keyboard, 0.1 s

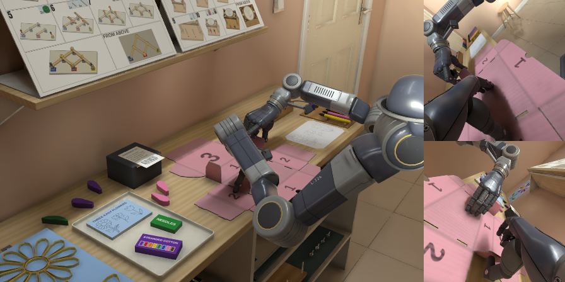R 147 686 1370, -32 94 -12, -64 -31 -70, 31, tips 16 15 107, 16 78 108, 6 44 74, -10 40 66, -22 39 60. L 118 713 1193, -9 99 9, -61 1 -79, 96, tips 15 13 123, 21 -106 124, 4 -105 124, -12 -106 122, -28 -104 102. Base. Camera 727, 1 44 90, 100 -2 0

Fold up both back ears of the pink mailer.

R> a6 r4 s8 k2 j2 x1 L> thumb 1 0 0
